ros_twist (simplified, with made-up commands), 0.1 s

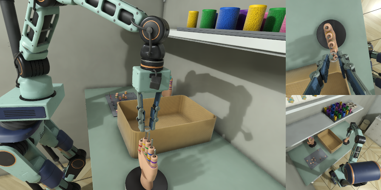R 484 -353 241, -1 -1 -100, -98 -17 1, 24. Base. Camera 377 -792 531, 18 90 -39, 98 -17 6

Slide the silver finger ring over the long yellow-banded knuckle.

twist: {linear: {x: 0.001, y: -0.003, z: -0.104}, angular: {x: 0.00, y: 0.00, z: 0.00}}
gripper: {position: 0.000}
cmd_vel: {linear: {x: 0.000, y: 0.000}, angular: {z: 0.00}}
